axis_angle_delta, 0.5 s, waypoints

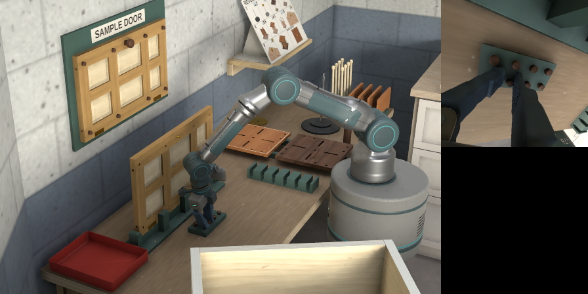R 501 360 31, -2 -27 -96, -3 -96 27, 20. Base. Camera -473 2214 1310, 40 -81 -43, -90 -45 0

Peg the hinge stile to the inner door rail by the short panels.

position: 0.0 0.1 -0.5; rotation: 0.89 -0.45 0.07 0.1; gripper: 1.0
base: 0.0 0.0 0.0
